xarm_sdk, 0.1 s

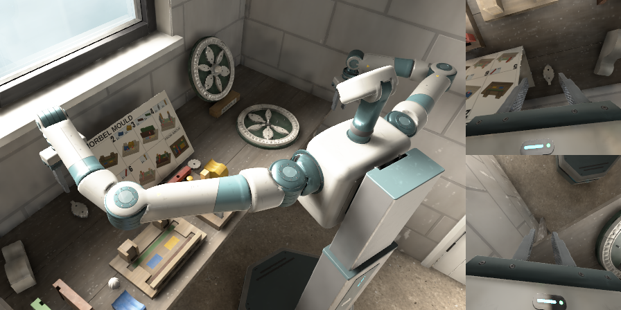R 485 -482 88, 0 0 -100, 30 96 0, 41. L 513 729 190, -1 -2 -100, -33 95 -2, 76. Base. Camera -373 756 1116, 57 -42 -71, -53 -84 7
right.set_servo_cartesian([485.3, -481.5, 87.7, 179.9, 0.1, 162.8])
right.set_gripper_position(275)
left.set_servo_cartesian([512.9, 729.2, 190.3, -178.9, -0.7, -161.0])
left.set_gripper_position(505)
base.move(0.0, 0.0, 0.0)

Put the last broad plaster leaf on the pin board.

right.set_servo_cartesian([485.1, -481.6, 88.0, 179.9, 0.1, 162.8])
left.set_servo_cartesian([537.8, 753.0, 125.1, -179.8, 0.0, -160.9])
